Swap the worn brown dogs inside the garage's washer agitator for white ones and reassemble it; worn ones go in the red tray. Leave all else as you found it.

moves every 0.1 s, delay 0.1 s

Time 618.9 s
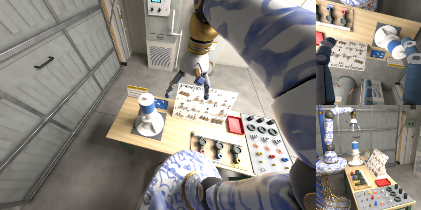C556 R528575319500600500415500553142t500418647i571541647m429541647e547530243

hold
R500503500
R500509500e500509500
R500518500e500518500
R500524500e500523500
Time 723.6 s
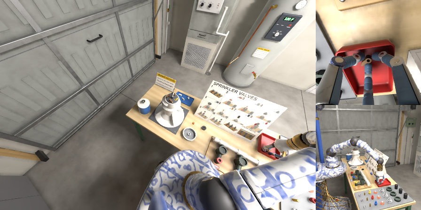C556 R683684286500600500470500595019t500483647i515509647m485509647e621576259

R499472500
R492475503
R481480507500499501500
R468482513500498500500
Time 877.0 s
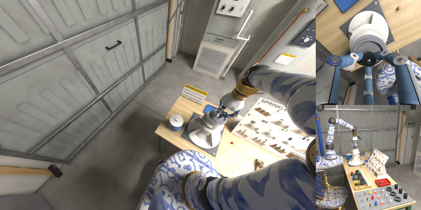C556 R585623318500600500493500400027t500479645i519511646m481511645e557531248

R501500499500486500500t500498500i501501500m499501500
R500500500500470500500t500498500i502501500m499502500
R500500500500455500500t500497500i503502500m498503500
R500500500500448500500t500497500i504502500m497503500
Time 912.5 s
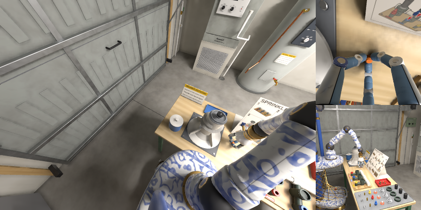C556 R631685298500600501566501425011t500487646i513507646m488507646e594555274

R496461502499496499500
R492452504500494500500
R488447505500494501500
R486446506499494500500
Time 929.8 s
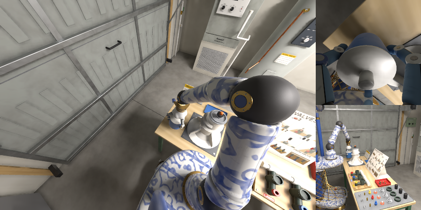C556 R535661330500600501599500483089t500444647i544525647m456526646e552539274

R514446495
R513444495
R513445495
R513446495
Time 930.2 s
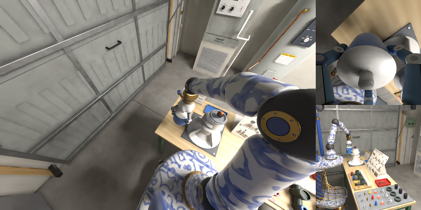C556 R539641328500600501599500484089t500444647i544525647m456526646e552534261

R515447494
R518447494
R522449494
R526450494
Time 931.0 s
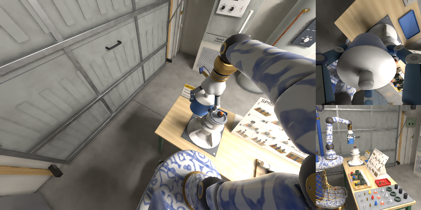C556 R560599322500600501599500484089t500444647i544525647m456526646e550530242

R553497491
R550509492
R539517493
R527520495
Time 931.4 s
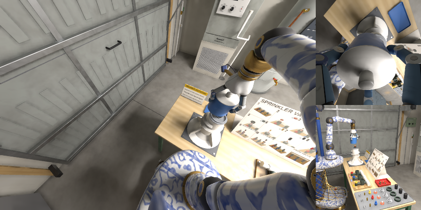C556 R581599319500600500599501484089t500444647i544525647m456526646e553530244

R513523498
R504524500
R500523500
R499519499
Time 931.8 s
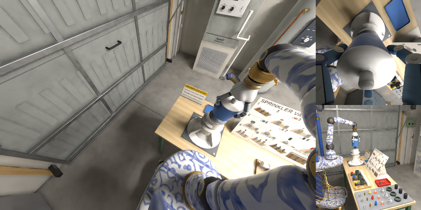C556 R586609318500600500599500484089t500444647i544525647m456526646e554530246

R500511500
R500504500
hold
hold
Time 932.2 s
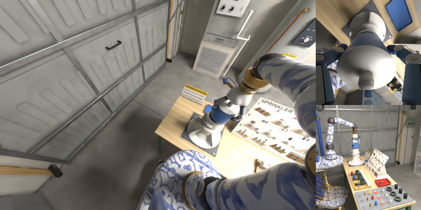C556 R586613318500600500599500484089t500444647i544525647m456526646e555530246

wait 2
R500501500
R499503499
R499504499
R500504500
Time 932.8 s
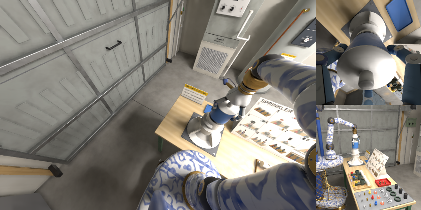C556 R586614318500600500599500484089t500444647i544525647m456526646e555530246

R500505500
R500506500
R500505500
R500503500
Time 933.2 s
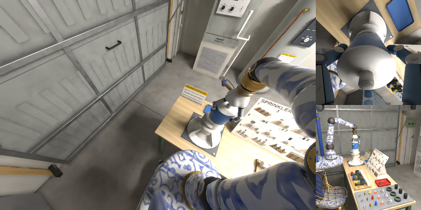C556 R586616318500600500599500484089t500444647i544525647m456526646e555530247

hold
R500499500
hold
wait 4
R500500500t500509500i489493499m512493499
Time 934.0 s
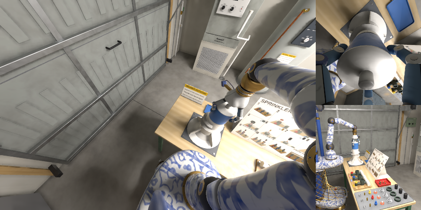C556 R586617318500600500599500484092t500443647i545526647m454526647e555530247

Rt500501500i498499500m502499500
Rt500499500i501500500m499500500
Rt500498500i501501500m499501500
Rt500498500i501501500m499501500
Rt500498500i502501500m498501500
Rt500494500i509505500m492505500
Rt500491500i511506500m489506500
Rt500494500m491505500
hold
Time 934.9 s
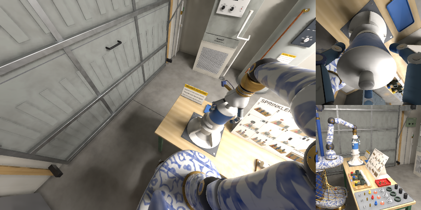C556 R586617318500600500599500484111t500435647i554531647m446532647e555530247

hold
hold
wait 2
R500496500
R500487500
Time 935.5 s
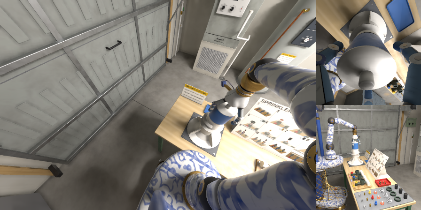C556 R585616318500600500599500484115t500434647i557533647m443533647e555530247

R500478500
R500471500
R500468499
R500468498
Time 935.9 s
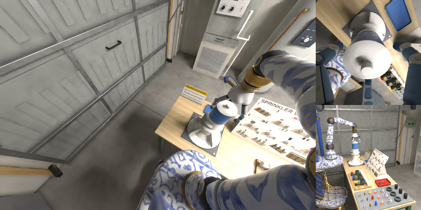C556 R585609318500600501599500484115t500434647i557533647m443533647e554530245

R499468496
R496466490
R493465485
R492469484
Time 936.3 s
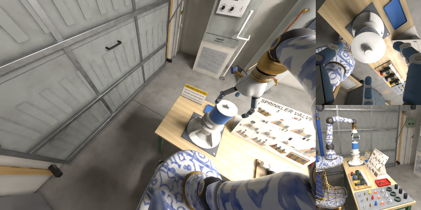C556 R584593315500600501599500484116t500434647i557533647m443533647e551530240

R495478488
R498489494
R499497498
hold
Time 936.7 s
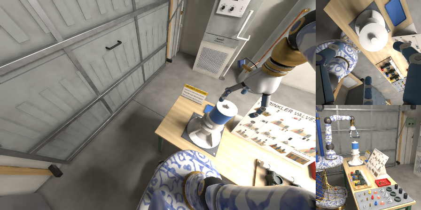C556 R582585311500600501599500484116t500434647i557533647m443533647e550529237

hold
hold
hold
hold
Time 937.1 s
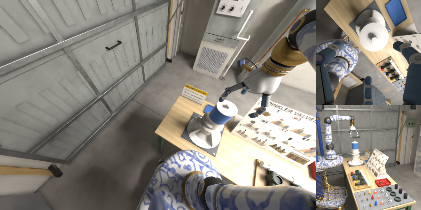C556 R582585311500600500599500484116t500434647i557533647m443533647e550529237

hold
hold
hold
hold
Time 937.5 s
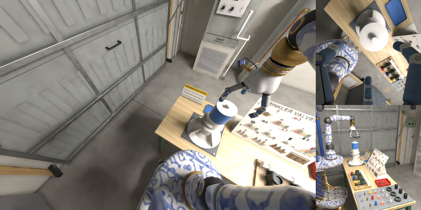C556 R582585311500600500599500484116t500434647i557533647m443533647e550529237

done
